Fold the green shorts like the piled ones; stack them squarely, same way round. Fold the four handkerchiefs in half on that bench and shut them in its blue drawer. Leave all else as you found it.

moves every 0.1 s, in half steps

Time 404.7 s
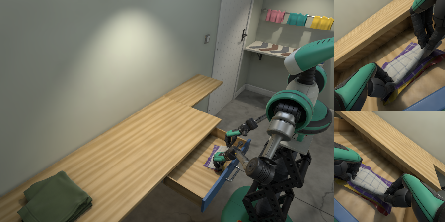C534 R611777560494599488411500545000t515541626i521553626m504549626r488547622l472549609e708718602 L592789530512599508577496437000t515460625i521448626m502452626r487453622l472451609e606701434

L500500500
hold
hold
L497500500
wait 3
L498500501
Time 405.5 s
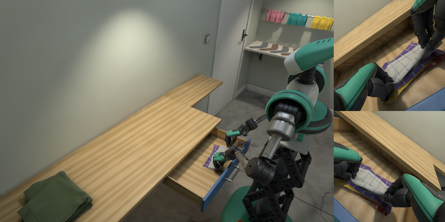C534 R611777560494599488411500545000t515541626i521553626m504549626r488547622l472549609e708718602 L592789530512599507577496437000t515459625i522448626m502452626r487453622l472451609e606700434

hold
hold
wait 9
L500496500
L498492501500500503500
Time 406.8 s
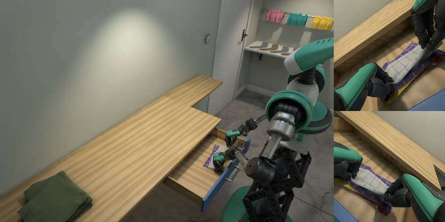C534 R611777560494599488411500545000t515541626i521553626m504549626r488547622l472549609e708718602 L592789530512599507577496437000t515459625i522448626m502452626r487453622l472451609e606700434

L497486500500502503500
L496482501501502502500e487488497
L494478502501504502500t504470486
L497478503501504502500
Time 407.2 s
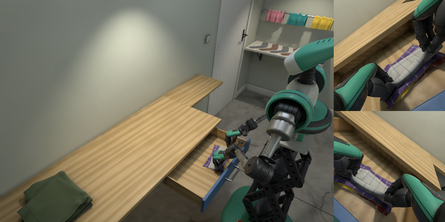C534 R611777560494599488411500545000t515541626i521553626m504549626r488547622l472549609e708718602 L591786530510599508577497436000t515459625i522448626m502452626r487453622l472451609e604698433

L496476501501504502500
L494476502503506500500
L494478502504506502500
L495480504504504502500
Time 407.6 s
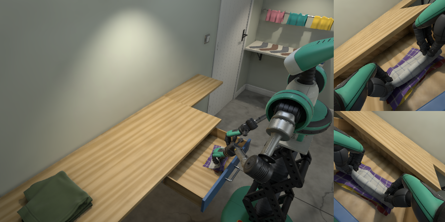C534 R611777560494599488411500545000t515541626i521553626m504549626r488547622l472549609e708718602 L590781530509599509574499433000t515459625i522448626m502452626r487453622l472451609e602695432

L498486501503504500500
L497490500
L498494501
hold
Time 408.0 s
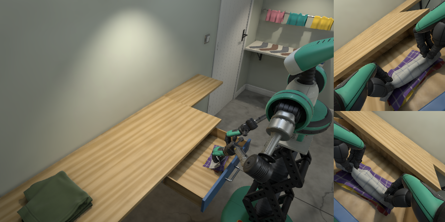C534 R611777560494599488411500545000t515541626i521553626m504549626r488547622l472549609e708718602 L589778531509599510573500431000t515459625i522448626m502452626r487453622l472451609e602694431

hold
hold
R500494500 L500494500
R500490500499500498500 L500490500499502498500
R500482503497498497500 L497482500497502497500
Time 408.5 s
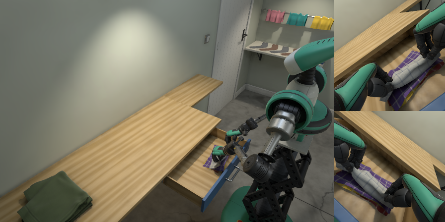C534 R611776560494599487411501545000t515541626i521553626m504549626r488547622l472549609e708718602 L589777531510599510572500431000t515459625i522448626m502452626r487453622l472451609e601693431

R500478503496498495500 L497478500496504495500
R500472503495498497500 L497470500496504493500
R500470503493498495500 L500468500496506493500
R500468503494500492500 L497466500495504494500
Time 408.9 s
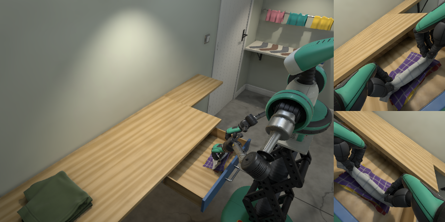C534 R611771560497599484410504543000t515541626i521553626m504549626r488547622l472549609e707717604 L589773531514599507571495430000t515459625i522448626m502452626r487453622l472451609e598689431

R501468502495500491500 L500468500494504492500
R503468500495498491500 L502468499494504492500
R506468498495498491500 L505468496494502492500
R507472496495498491500 L506470495494502492500
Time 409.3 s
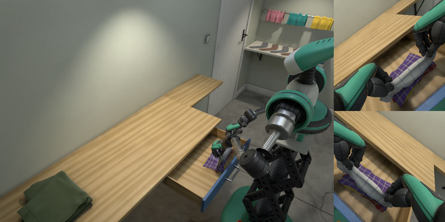C534 R612764561504598480410512543000t515541626i521553626m504549626r488547622l472549609e705716606 L590765530519598502568488428000t515458625i522448626m502452626r487453622l472451609e595685430

R508476494496498493500 L506476495494502492500
R508482494498498494500 L506482495
R506486495498498494500 L505486496496500498500
Re492494506 L503492497
